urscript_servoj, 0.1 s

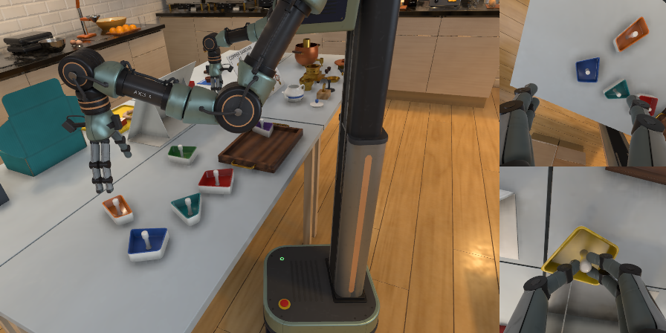R joints 5 44 69 45 -80 -95, 412 -560 148, 0 0 -100, 17 99 0, 7, tips 0 -11 145, 12 13 146, -12 12 146. L joints 26 12 88 12 -114 89, 538 311 285, 0 0 -100, 0 -100 0, 126, tips 0 75 145, 12 -74 147, -12 -74 147. Torso joints 890. Base. Camera 167 969 686, 7 -85 -53, -100 -4 -7
servoj([0.0826, 0.7684, 1.2021, 0.7792, -1.3893, -1.6559]) # right
rq_move(241) # right
set_thumb([0.000, -0.011, 0.145]) # right
set_index([0.012, 0.013, 0.146]) # right
set_middle([-0.012, 0.012, 0.146]) # right
servoj([0.4538, 0.2064, 1.5320, 0.2033, -1.9861, 1.5620]) # left
rq_move(0) # left
set_thumb([0.000, 0.075, 0.145]) # left
set_index([0.012, -0.074, 0.147]) # left
set_middle([-0.012, -0.074, 0.147]) # left
set_torso([0.890])
set_base([0.000, 0.000, 0.0000])

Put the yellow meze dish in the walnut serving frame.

servoj([-0.0551, 0.8044, 1.3676, 0.8242, -1.3694, -1.5741]) # right
rq_move(255) # right
set_thumb([0.000, 0.001, 0.139]) # right
set_index([0.012, 0.002, 0.142]) # right
set_middle([-0.012, 0.003, 0.143]) # right
servoj([0.4513, 0.2082, 1.5362, 0.2057, -1.9871, 1.5631]) # left
set_base([0.000, 0.000, -0.0003])
